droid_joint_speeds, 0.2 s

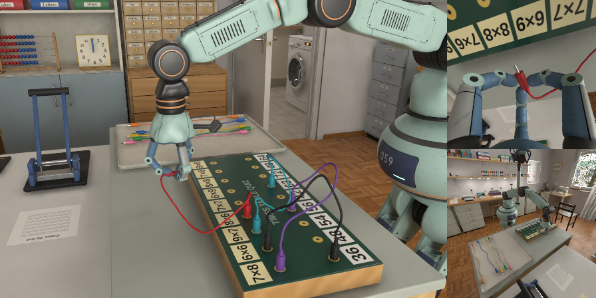R joints -3 62 45 -2 67 -42, 674 29 77, -1 -2 -100, 70 71 -2, 14, tips 0 -15 132, 15 9 132, -11 6 131. Torso joints 302. Base. Camera 768 777 436, -24 -90 -37, -96 26 0

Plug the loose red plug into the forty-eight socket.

[0.00, 0.18, 0.07, 0.01, -0.29, 0.04, 1.00, 0.000, 0.000, 0.000, 0.000, 0.000, 0.000, 0.000, 0.000, 0.000, 0.000, 0.000, 0.000, 0.00]
